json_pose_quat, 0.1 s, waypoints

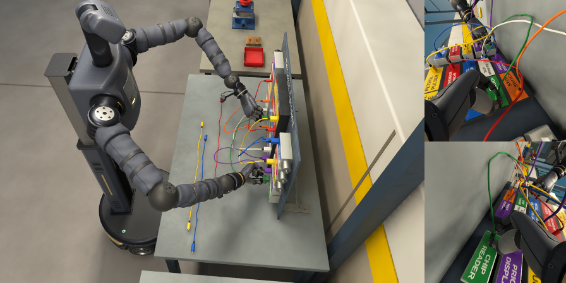R 661 -224 75, 90 -7 -44, 5 100 -6, 4, tips 17 34 124, 16 61 126, 6 45 63, -10 43 56, -22 42 51. L 678 77 142, 82 -4 -58, 7 100 3, 6, tips 16 -32 124, 16 -60 125, 6 -45 62, -10 -42 56, -22 -42 51. Base. Camera 435 -960 1260, 0 62 -78, 100 -1 0
{"right": {"position": [0.661, -0.224, 0.075], "rotation": [0.528, 0.004, 0.848, -0.037], "gripper": 0.004, "thumb": [0.017, 0.034, 0.124], "index": [0.016, 0.061, 0.126], "middle": [0.006, 0.045, 0.063], "ring": [-0.010, 0.043, 0.056], "little": [-0.022, 0.042, 0.051]}, "left": {"position": [0.678, 0.077, 0.142], "rotation": [0.461, 0.038, 0.887, -0.002], "gripper": 0.006, "thumb": [0.016, -0.032, 0.124], "index": [0.016, -0.060, 0.125], "middle": [0.006, -0.045, 0.062], "ring": [-0.010, -0.042, 0.056], "little": [-0.022, -0.042, 0.051]}, "base": [0.000, 0.000, 0.000]}

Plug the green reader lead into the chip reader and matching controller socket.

{"right": {"position": [0.665, -0.226, 0.077], "rotation": [0.530, 0.004, 0.847, -0.039], "gripper": 0.000, "thumb": [0.019, 0.069, 0.107], "index": [0.023, 0.025, 0.107], "ring": [-0.011, 0.043, 0.057], "little": [-0.022, 0.041, 0.051]}, "left": {"position": [0.684, 0.079, 0.142], "rotation": [0.461, 0.037, 0.887, -0.002], "gripper": 0.000, "thumb": [0.017, -0.047, 0.119], "index": [0.017, -0.048, 0.120], "little": [-0.021, -0.041, 0.052]}, "base": [0.000, 0.000, -0.001]}
